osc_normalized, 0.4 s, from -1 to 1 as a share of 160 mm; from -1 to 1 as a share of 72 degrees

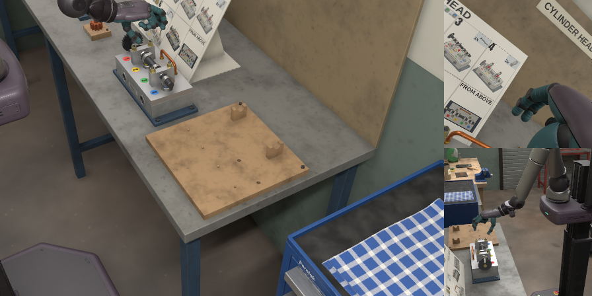R 521 104 196, 42 -3 -91, 90 -8 42, 59, tips 15 9 124, 24 84 125, 6 84 125, -10 40 66, -22 39 60. Base. Camera -13 -1066 971, 41 60 -69, 84 -53 3

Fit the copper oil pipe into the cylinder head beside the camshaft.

[0.001, 0.000, 0.007, 0.000, 0.000, 0.000, -0.24, 0.000, 0.000, 0.000, 0.000, 0.000, 0.000, 0.000, 0.000, 0.000, 0.000, 0.000, 0.000, 0.000, 0.000, 0.000, 0.000, 0.000, 0.000]
